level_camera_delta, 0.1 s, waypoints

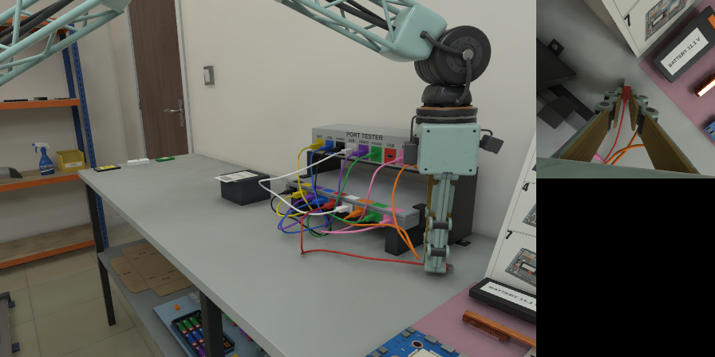R 286 308 602, 0 100 0, -29 0 -96, 15. Camera 343, -1 25 97, 100 4 0

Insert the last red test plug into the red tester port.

R501484472500500500485
